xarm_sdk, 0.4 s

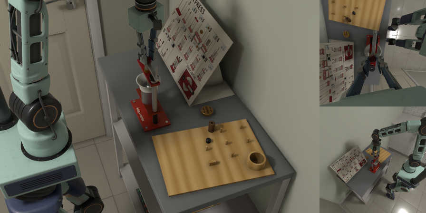R 405 151 271, 0 0 -100, -94 -34 0, 23. Base. Camera 82 -848 1089, 24 66 -71, 94 -35 -1
arm.set_servo_cartesian([404.8, 151.2, 271.2, 179.7, -0.1, -70.2])
arm.set_gripper_position(140)
base.move(0.0, 0.0, 0.0)

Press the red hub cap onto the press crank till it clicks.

arm.set_servo_cartesian([404.8, 151.2, 268.7, 179.7, -0.2, -70.2])
arm.set_gripper_position(203)
base.move(-0.1, 0.0, 0.0)
